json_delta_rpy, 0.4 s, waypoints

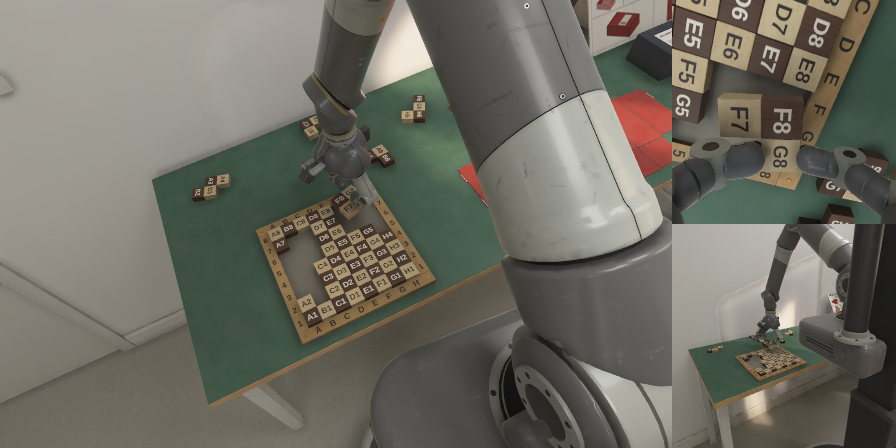R 589 58 55, 3 0 -100, 94 35 3, 22, tips 0 -26 158, 30 119 162, 0 19 160, -30 124 157. Base. Camera 43 188 775, 55 -9 -83, -33 -94 -12

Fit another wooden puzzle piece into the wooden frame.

{"arm": {"position": {"x": -0.6, "y": -0.4, "z": -5.5}, "rotation": {"roll": 0.3, "pitch": 0.1, "yaw": -14.8}, "grip": 0.04, "thumb": {"thumb_x": 0.0, "thumb_y": 5.9, "thumb_z": -3.1}, "index": {"index_x": 0.0, "index_y": 5.0, "index_z": -4.9}, "middle": {"middle_x": 0.0, "middle_y": -10.2, "middle_z": -5.3}, "ring": {"ring_x": 0.0, "ring_y": 3.0, "ring_z": -3.1}}, "base": {"forward": 0.3, "left": 0.0, "turn_left": 0.0}}
